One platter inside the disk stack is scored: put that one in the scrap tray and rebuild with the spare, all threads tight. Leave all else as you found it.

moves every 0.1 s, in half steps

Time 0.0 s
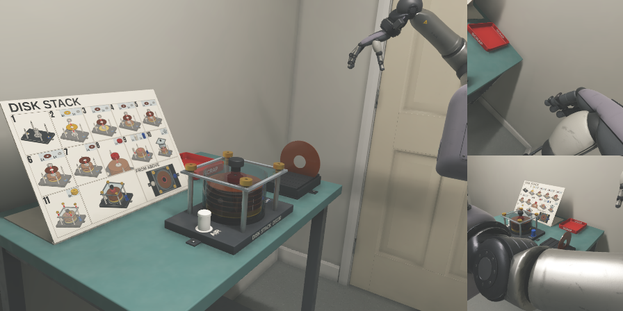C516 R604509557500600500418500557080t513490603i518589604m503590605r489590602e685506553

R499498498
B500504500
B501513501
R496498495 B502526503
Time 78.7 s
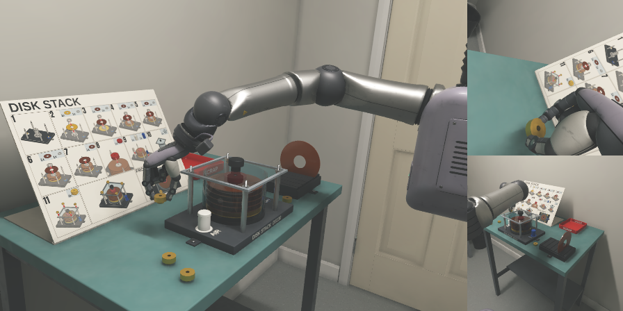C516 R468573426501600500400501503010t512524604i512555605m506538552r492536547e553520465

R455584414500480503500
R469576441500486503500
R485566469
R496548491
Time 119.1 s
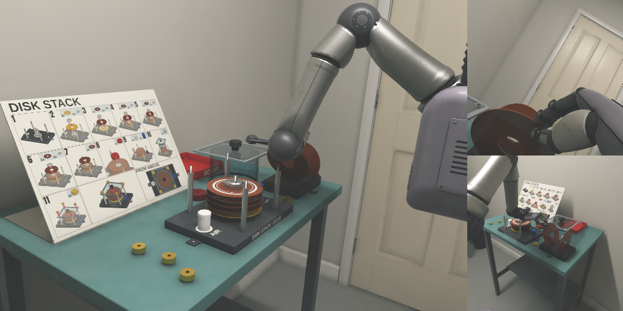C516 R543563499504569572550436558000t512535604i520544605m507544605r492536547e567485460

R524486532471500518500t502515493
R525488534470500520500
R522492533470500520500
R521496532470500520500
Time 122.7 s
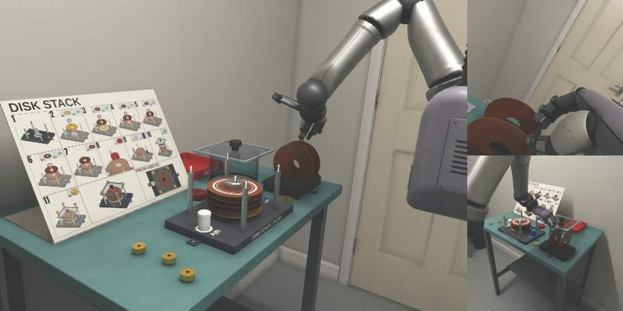C516 R552557506484590542561476575015t512525605i520553605m506553605r492534555e597471476

R496484495t500497500i500504500m499504500
R492472489497498500500t500488500i500512500m499512500
R470474465492496496500t500480500i500520500m500520500
R445486439485492493500t500479500i500521500m500520500
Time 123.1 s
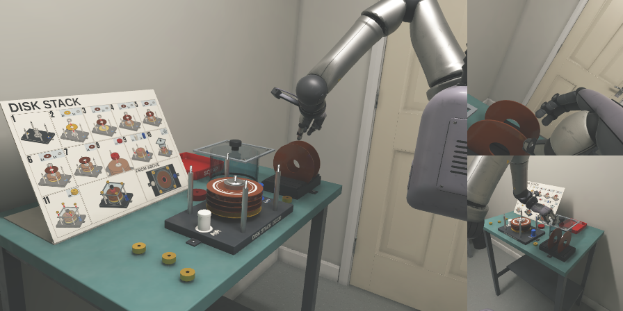C516 R550553504484590540560477576035t512516605i520564605m505564606r492534555e598470475

R420500415480488490500
R406510403479486488500
R402514396476484488500
R400516394475484486500m500501500
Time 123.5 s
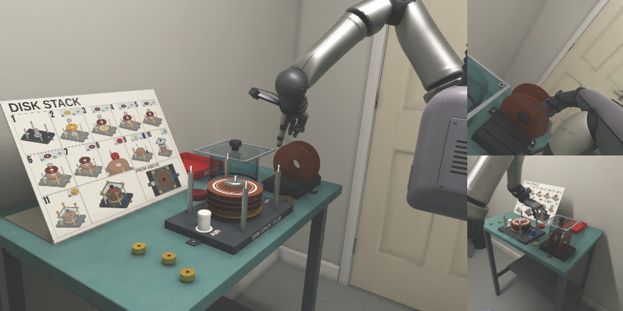C516 R535555488488595528553482583063t512501605i520578605m505577605r492534555e586473471

R402514396473486487500
R402516396475486489500
R402516396475486489500
R406518398476484488500
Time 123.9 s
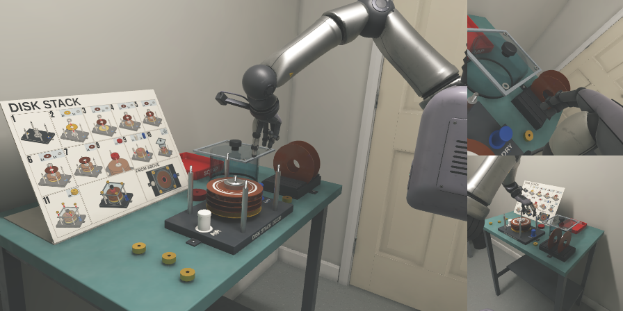C516 R518558469495599511544492589064t512501605i520578605m505577605r492534555e572481465

R419532413480486490500
R438546432484490492500
R463558460490494497500
R484560482
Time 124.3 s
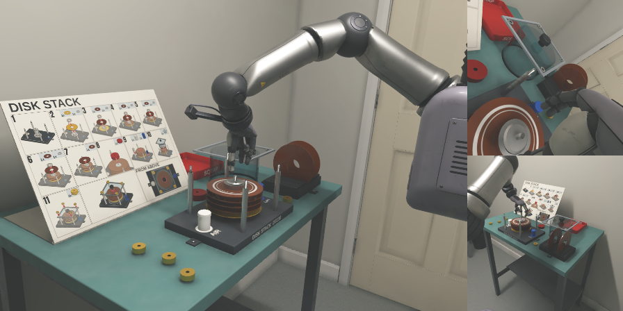C516 R506565455501600501538499593064t512501605i520578605m505577605r492534555e561492458

R496554495
R500544500
R500528500
R502512499
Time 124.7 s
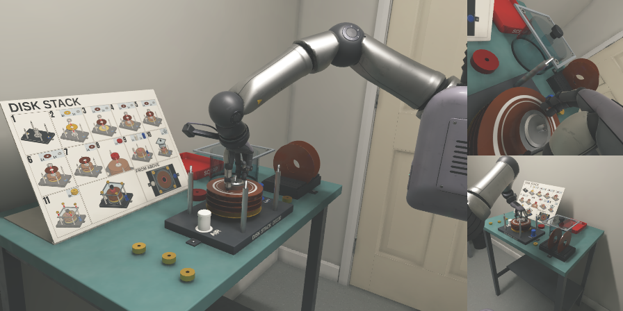C516 R505574455500600500537500593064t512501605i520578605m505577605r492534555e559496458

hold
hold
hold
Rt501502500i499495500m500496500
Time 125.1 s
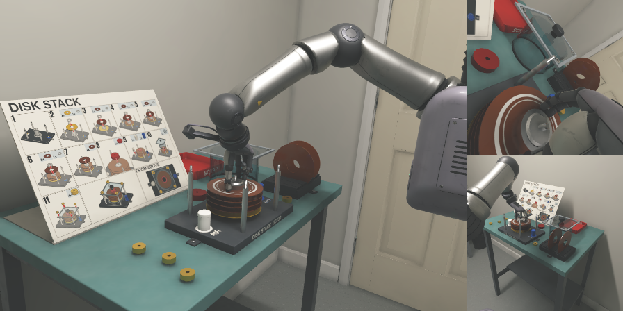C516 R505574455500600500537500593064t512501605i520578605m505578605r492534555e559496458

Rt501503500m500495500
Ri500494500m500495500
Rt500503500i500495500m500495500
Rt500503500i500495500m500495500
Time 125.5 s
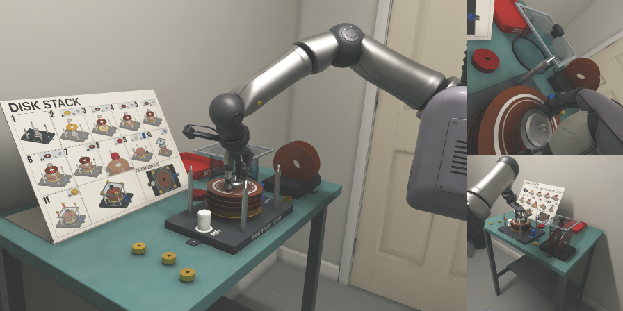C516 R505574455500600500537500593054t513504605i520571605m505572605r492534555e559496458

Ri500495500m500495500
Rt500503500i500495500m500495500
Rt500503500i501500500m500499500
Rt500503500i500501500m500501500
